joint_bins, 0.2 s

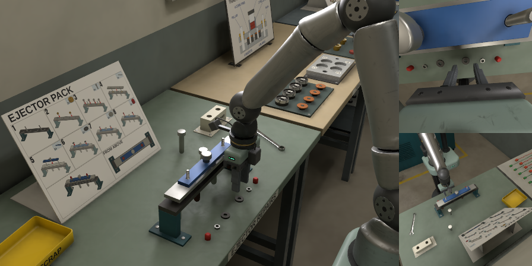R joints 32 22 23 125 -15 35 3, 434 -83 58, 0 0 -100, -2 -100 0, 38. Torso joints 516. Camera 11 841 795, 44 -74 -50, -86 -52 1

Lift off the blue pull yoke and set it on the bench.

126 112 127 119 144 150 147 106 128
